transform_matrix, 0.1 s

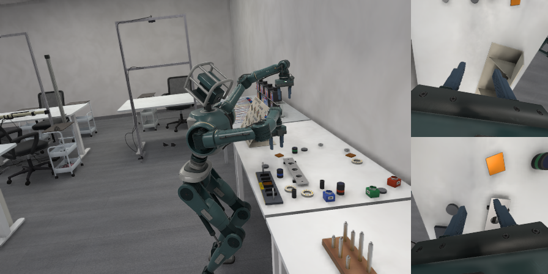R 403 59 96, 0 -1 -100, 81 58 -1, 55. L 440 380 317, -1 0 -100, -93 -37 1, 56. Base. Camera 530 -1596 747, -30 90 -32, 95 28 -11
right matrix: -0.580 0.815 -0.002 0.403 0.815 0.580 -0.009 0.059 -0.006 -0.006 -1.000 0.096; gripper: 0.055
left matrix: 0.367 -0.930 -0.008 0.440 -0.930 -0.367 -0.001 0.380 -0.002 0.008 -1.000 0.317; gripper: 0.056
base: 0.000 0.000 0.000

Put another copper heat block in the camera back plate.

right matrix: -0.622 0.783 0.006 0.407 0.783 0.622 0.001 0.106 -0.003 0.006 -1.000 0.079
left matrix: 0.367 -0.930 -0.009 0.440 -0.930 -0.367 -0.002 0.380 -0.001 0.009 -1.000 0.317
